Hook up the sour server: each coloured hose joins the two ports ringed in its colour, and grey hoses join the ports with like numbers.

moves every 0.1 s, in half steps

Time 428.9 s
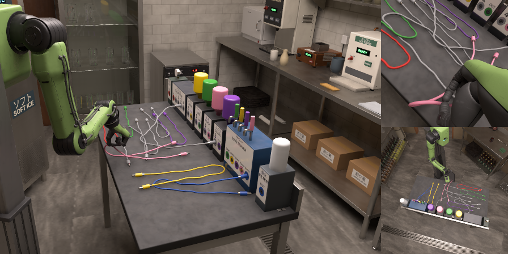C525 R424699607470595497574526562000t517537607i519552608m507544567r490542560e408646520

R478534490507488500500
R489518495506492499500
hold
hold
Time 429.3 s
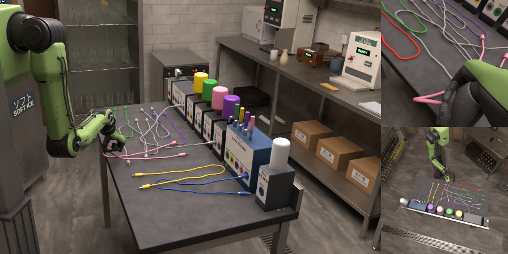C525 R421704606471596499571522567000t517537607i519552607m507544567r490542560e405646516

hold
Rt500502499i500499500m500500501r500499501
Rt500493502i499510501m500500502r500499503
Rt499484500i497521500r500499505
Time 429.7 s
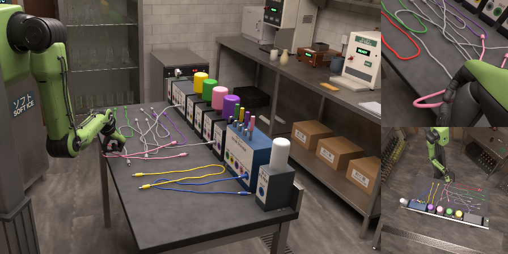C525 R421704606470596499571523567003t517533608i518557608m507544569r490541562e405646516

Rt499481500i497524500m500500502r500499505
Rt498484498m500500505
Rt499493499
Rt500499499
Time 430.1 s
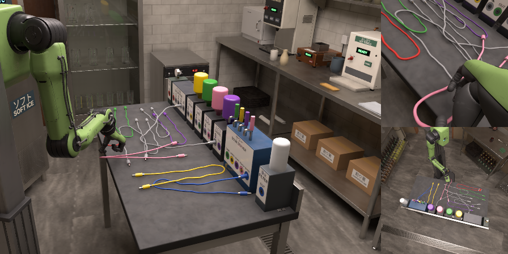C525 R421704606470596499571523567030t515516607i516578608m507544574r490540566e405646517

hold
hold
hold
R500478500
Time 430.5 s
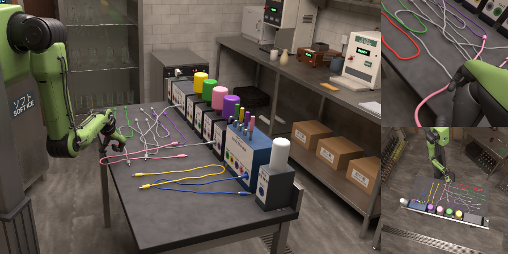C525 R421703606470596499571523567029t516517607i516578608m507544574r490540566e405646517

R501456503
R501440503501500498500
R501430503501500498500
R500430500501500498500
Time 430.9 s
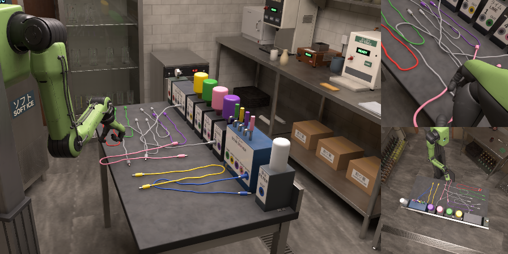C525 R421689606472596500571521567029t516517607i516578608m507544574r490540566e406646516

R498434499501500498500
R497446498
R497460498
R498478499500500500500
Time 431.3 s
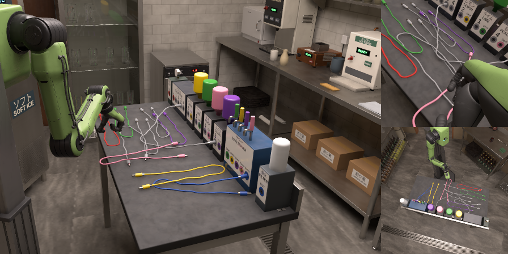C525 R421680606473596500572520567029t516517607i516578608m507544574r490540566e407646517

hold
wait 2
Rt501499501i500501502
Rt502495508i499506510
R500500500t501487515i498517516
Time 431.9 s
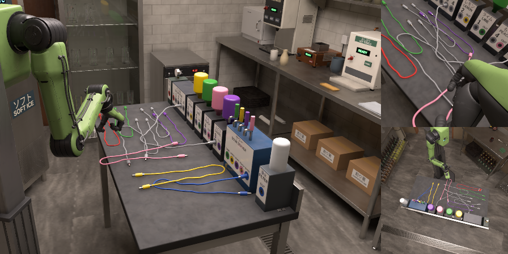C525 R421679606473596500572520567032t517515609i515580612m507544574r490540566e408646517

Rt500478515i499521513
Rt498477508i501515506
Rt500485501i502509500
Rt499493499i501504499
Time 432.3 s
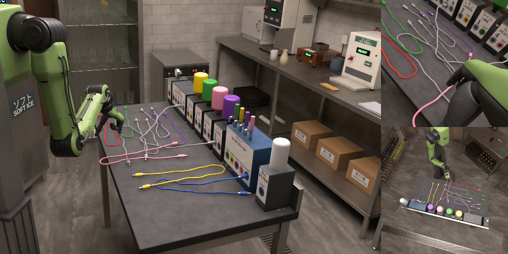C525 R421679606473596500572520567069t516490624i515603625m507544574r490540566e408646517

hold
hold
Rt499500500
R500496500t499505501i499495501
R499478502t499512502i499488501
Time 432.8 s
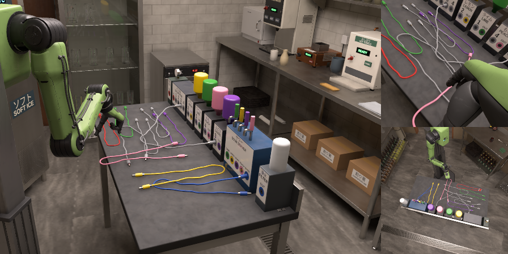C525 R421678606473596500572520567066t515491624i515599626m507544574r490540566e408646517

R501460503501500498500t500512501i500489500
R500452500t500513500i500493499
R499456497501500498500t500510500i500492499
R498472499t500511500i500489500
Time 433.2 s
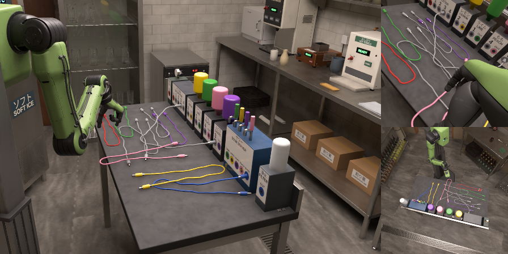C525 R421669606474597501572518567046t515505624i515588625m507544574r490540566e409646520

Rt500512500i500488500
Rt500510500i500488500
Rt500509500i500490500
Rt500509500i500495500
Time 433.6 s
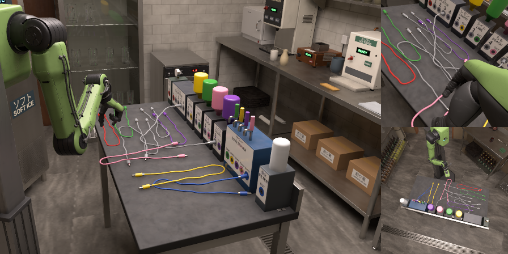C525 R421668606474597501572518567024t515519625i515571626m507544574r490540566e409646520

R500500500t500500499i500497500
Rt501504499i501491499m500500498r500500498
Rt500499500i500499500m499500500r500501500 B500500502
Rt500505500i500497499r500500499 B501500512
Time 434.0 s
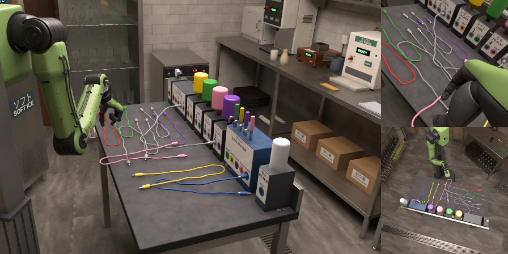C525 R421668606474597501572518567019t515522624i515567625m506544573r490540566e409646520

Rt500502500i500503500r500500501 B503500528
Rt500502500m500500501 B505500545
B506500557
R498500503 B506500565
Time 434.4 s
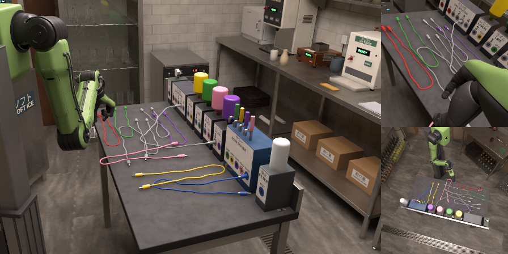C525 R408668617474597497562518577017t515524624i516569625m506544575r490540566e409646529

B506500566
B506500561
B506500553
R500500500 B504500540
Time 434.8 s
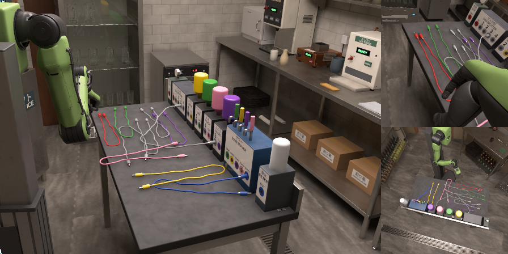C525 R390668628475597493547518586017t515524624i516569625m506544575r490540566e406646542

B502500524
R501500498
hold
hold
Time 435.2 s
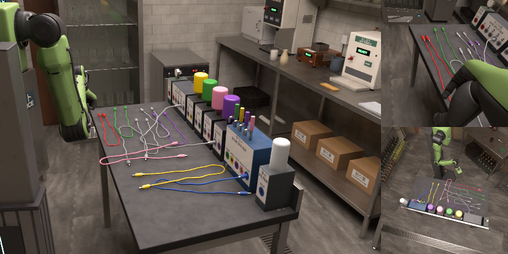C525 R387668629475597492545518588017t515524624i516569625m506544575r490540566e405646545

R500500500
hold
hold
hold
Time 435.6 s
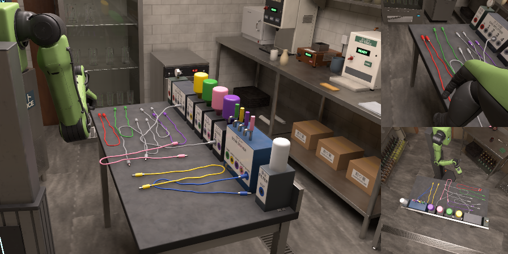C525 R387668630475597492545518587017t515524624i516569625m506544575r490540566e405646545

hold
R500502500
R500514500e500514500
R500532500e500532500
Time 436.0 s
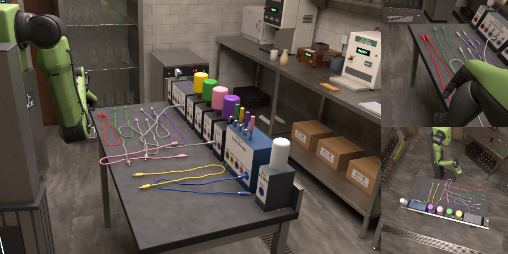C525 R387670629475597492545518588017t515524624i516569625m506544575r490540566e405647545

R500544500e500542500
R500548500e499542497
R500546500e499540497
R498538499e500540500
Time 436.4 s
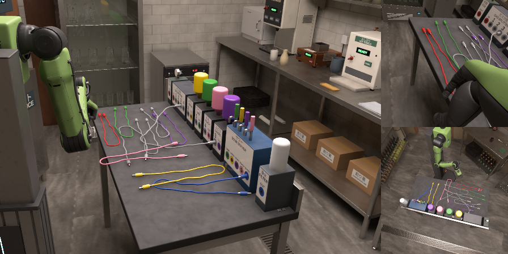C525 R387681629475597492545518588017t515524624i516569625m506544575r490540566e405656544

R498524499e499536504
hold
hold
hold
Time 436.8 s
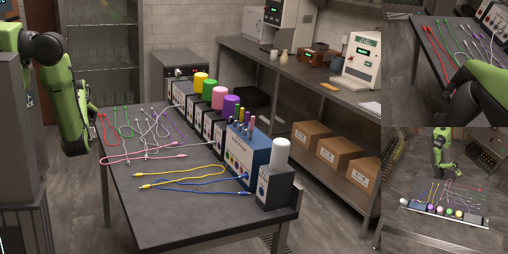C525 R387683629475597492545518588017t515524624i516569625m506544575r490540566e405661545

hold
hold
R516502498498510499500
R533504498496520499500
R545506494494528498500
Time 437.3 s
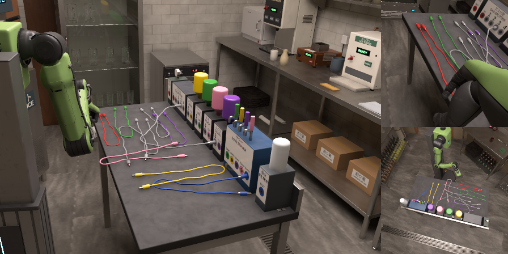C525 R390683629475597493551520584017t515524624i516569625m506544575r490540566e408660545

R553506492492532497500
R558504493493534496500
R559502494496536495500
R559500494496536495500
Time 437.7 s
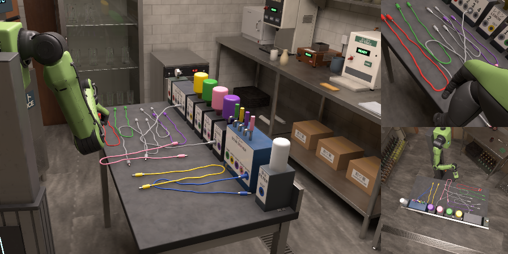C525 R402684627476597495571521567017t515524624i516569625m506544575r490540566e418657546

R558500493497536493500
R558500493499536494500
R559500494500536493500
R558500493500536493500
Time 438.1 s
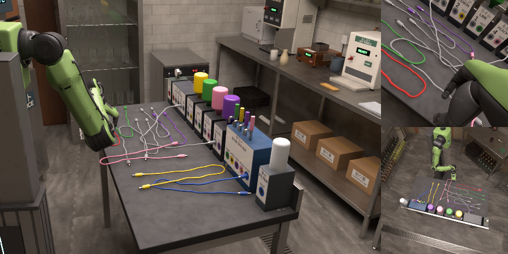C525 R415684626479598500588518545017t515524624i516569625m506544575r490540566e427654547

R558500493501536491500
R558500493503536492500
R558500493506536492500
R559502491507536490500
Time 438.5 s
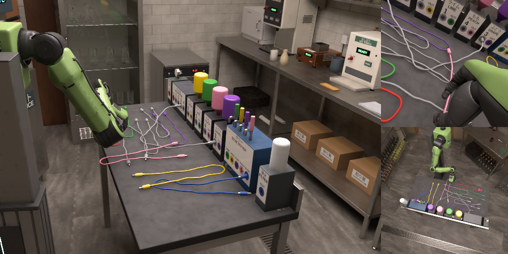C525 R428684625486599507597512519017t515524624i516569625m506544575r490540566e435650548

R558502493508534491500
R556502492509534489500
R556500492509534489500
R558500493511534491500
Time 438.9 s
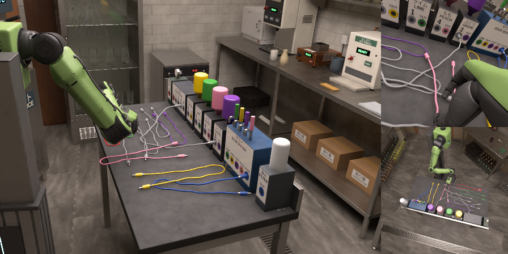C525 R440685623496599516600505493017t515524624i516569625m506544575r490540566e441645547

R558500493512532489500
R556500492512532489500
R556500492512532489500
R556500492512532489500
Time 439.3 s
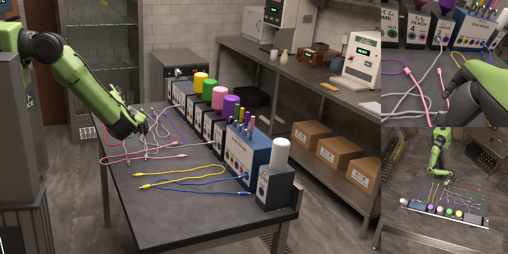C525 R453685622510596525595499469017t515524624i516569625m506544575r490540566e447641547

R553500492515532488500
R553500492515534488500
R555500493513532487500
R554500495513532487500
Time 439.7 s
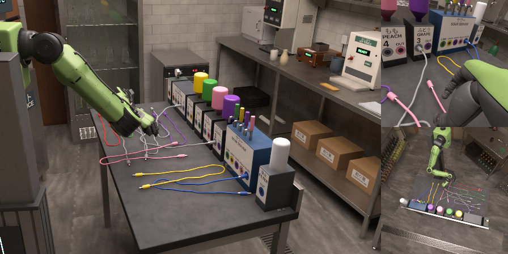C525 R466685620525592531584495446017t515524624i516569625m506544575r490540566e450638548

R552500494515532488500
R552500494513532487500
R550502493512532489500
R546506492511534491500
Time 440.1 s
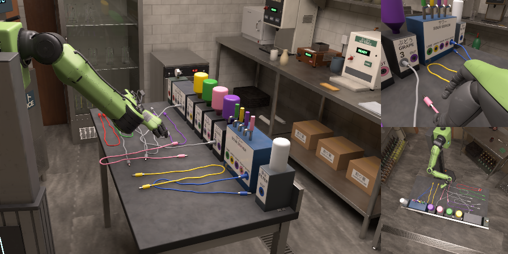C525 R478685619540586532568495427017t515524624i516569625m506544575r490540566e451637551

R543512493510534492500
R534524492506536494500
R527532492503536499500
R514536493499534502500
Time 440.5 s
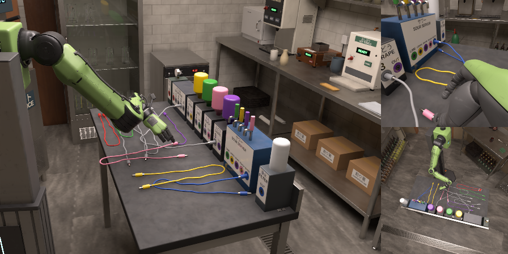C525 R486690617551583524546497411017t515524624i516569625m506544575r490540566e448639557

R502540494497530505500
R493536496496524507500
R489528498497516505500
R493516500498508503500
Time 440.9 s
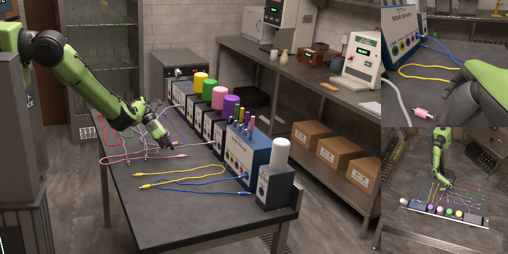C525 R486698616551585512528496404017t515524624i516569625m506544575r490540566e443642565

hold
R500500500500500500500
hold
R502500501t500503500i500498500
R514496507500502500500i500497500m500500499r500500499
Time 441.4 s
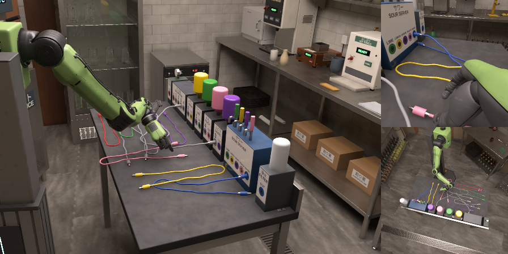C525 R486699616550586511527496404016t515525624i516568625m506544575r490540566e442642566

R531494511498506499500i499498500r499500500
R543494514497508501500t500503500i500497500r500500499
R546500514498508503500t500499500i500501500m500500501r500500501
R535514509501506503500t500499500i500501500m500500501
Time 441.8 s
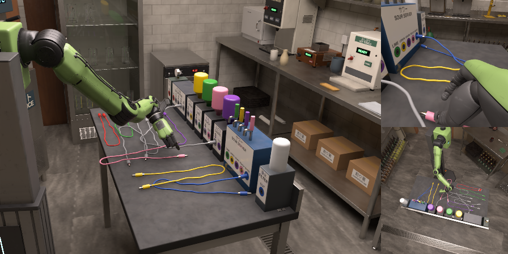C525 R494698618550586507522495403012t516528624i516566625m506544574r490540566e443639573

R519528503502504504500
R507534500505500503500
R503534499505498503500
R500532500505498503500r500500499
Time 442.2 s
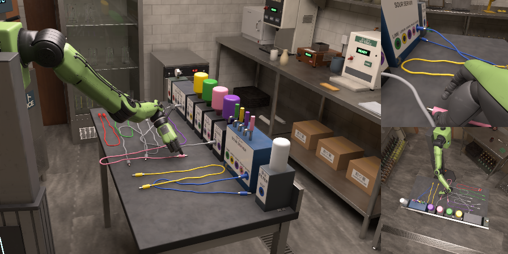C525 R497705618548587509521499402014t515527624i516567625m506544574r490540567e441639577

R500528500
R500522500503500502500
R500518500
R500510500502498501500
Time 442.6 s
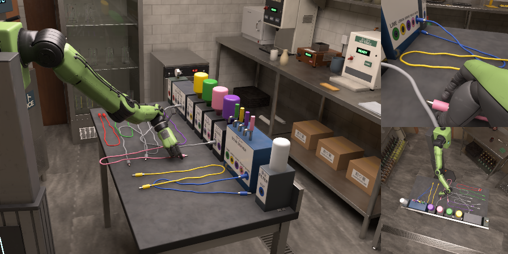C525 R497710618546588511521501402014t515527624i516567625m506544574r490540566e440639578

hold
R500502500t500503500i500498500m500500499
Rt500507499i500494499m500500497r500500498
Rt500508498i500492498r500500497
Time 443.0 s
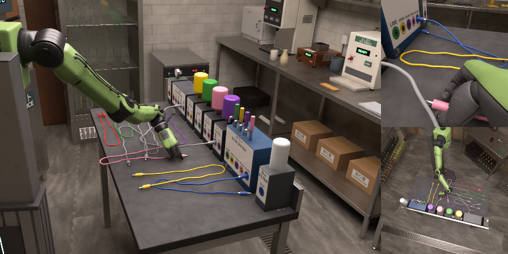C525 R497711618546588512522502403010t516529624i516565625m506544573r490540565e440639578

Rt501513496i502487496m500500497r500500497
Rt501515495i502485495m500500497r500500497
Rt500508498i501492498m500500497r500500497
Rt500502500i500497500m500500497r500500497
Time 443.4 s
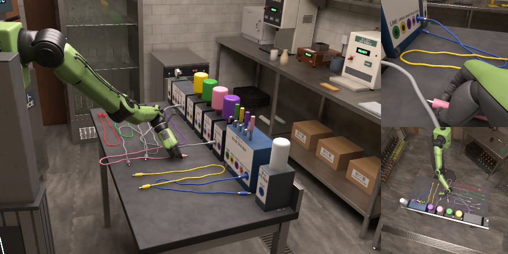C525 R497711618546588512522502403003t516534623i516560624m506544569r490540561e440639578

Rm500500497r500501497
Rt500505499i500496499m500500497r500501497
Ri500495499m500500497
Ri501495499m500500497r500501498
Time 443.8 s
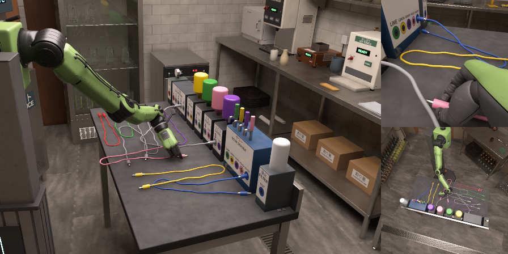C525 R497711618546588512522502403003t516534623i516560624m506544565r490541557e440639578

Rt500507498i501493498m500501498
Rt500509498i501491497m500501498r500501499
Rt500505499i501495498r500501499
Rt500506498i501494498
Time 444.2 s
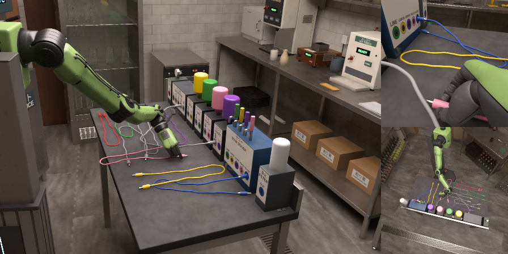C525 R497711618546588512522502403004t516534623i516560624m506545563r490542556e440639578

Rt500508498i501492498
Rt500505499i500495499
Rt500506498i501494498
Rt500508497i501492497
Rt501510497i502490497
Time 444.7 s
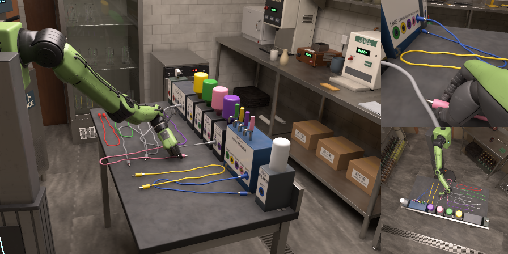C525 R497711618546588512522502403003t516534623i516560624m506545562r490543555e440639578

Rt500505499i501495499
Rt500507498i501493498
Rt500509498i501491497
Rt501511497i502489496
Rt501512496i502487496
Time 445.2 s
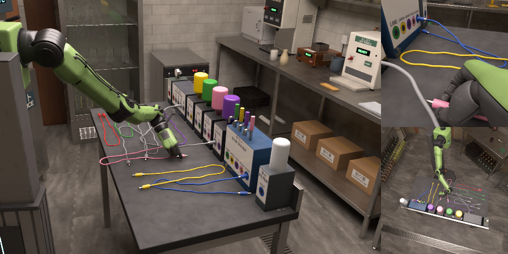C525 R497711618546588512522502403003t516534624i516560624m506545562r490543555e440639578

Rt501514495i502485495
Rt501515494i502485494
Rt501516495i503483494
hold
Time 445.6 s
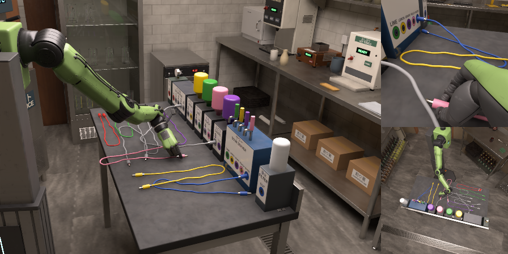C525 R497711618546588512522502403002t516535623i516560624m506545562r490543555e440639578

Rt501514496i502485495
Rt501516494i502483493
R500498500
R498482499497502498500i503483494
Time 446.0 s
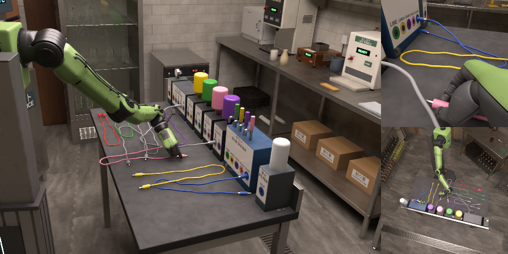C525 R497710619546588512522502403002t516535624i516560625m506545562r490543555e440639578

R497460501493502496500t501514495i502486495
R494448501493502496500t500508498i501492498
R491450499494502494500t500505499i501493498
R493470496
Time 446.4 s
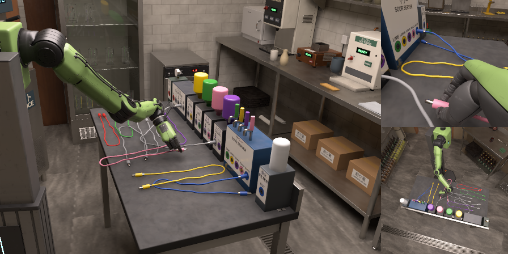C525 R496701618549587507521497402003t515534624i516560625m506545562r490543555e442638576

R498490496498502499500t501506498
R500498500t501508498i501492498
hold
hold
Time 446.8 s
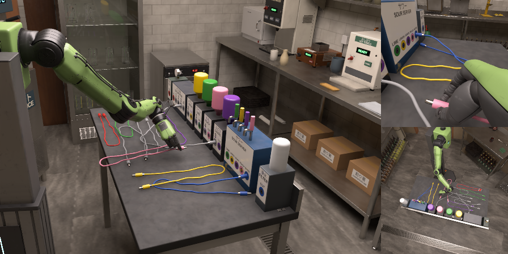C525 R496700618550587506520496402003t515534624i516560625m506545562r490543555e442638575

R500496500500498500500
R501478503498494499500
R506456506495488497500
R509446511495480497500
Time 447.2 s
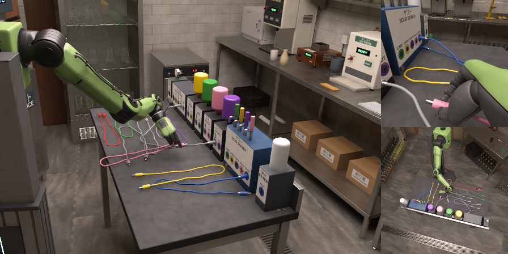C525 R496695619550586507525494403003t515534624i516560625m506545562r490543555e444638573

R507448514494474498500t501508498i502491497
R506450516493472500500
R504456515493472500500
R503464514494476498500
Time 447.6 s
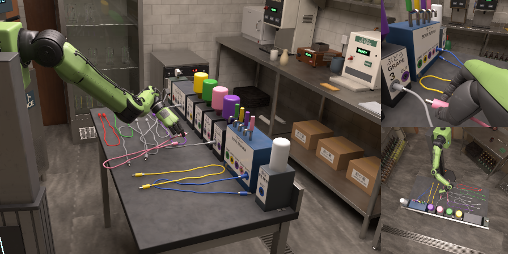C525 R498684623549586513544489411003t516534624i516560625m506545562r490543555e450635568

R501472510494480498500
R499484504496488499500
hold
hold
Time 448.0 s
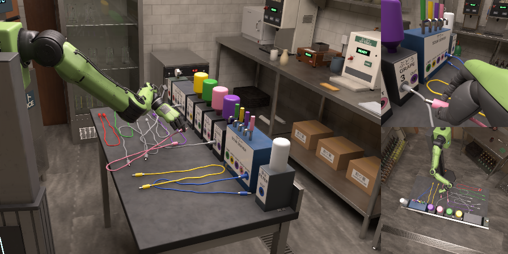C525 R498680624547587515552486416003t516534624i516560625m506545562r490543555e452633566

B501500499
B508500495
B522500486
B537499477
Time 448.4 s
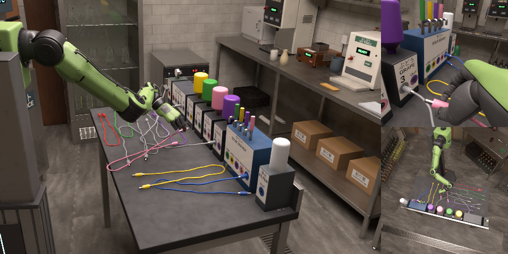C525 R499680624548587515550487415003t516534624i516560625m506545562r490543555e452633569

B549499470
B555498468
B556498466
R502500497 B552499469
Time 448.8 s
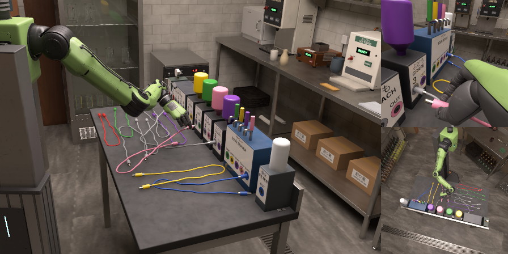C525 R506681633549587509542486410003t516534624i516560625m506545562r490543555e454633581

B543499475
B530499481
R498496499 B515500490
hold
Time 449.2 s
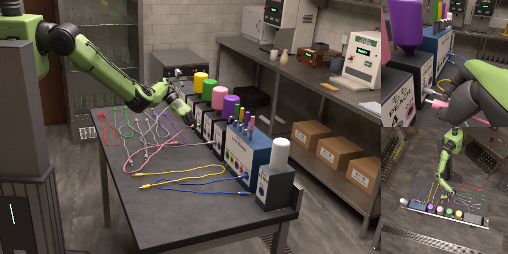C525 R511681638549587506536486408003t516534624i516560625m506545562r490543555e456633589

R497496493
hold
hold
hold
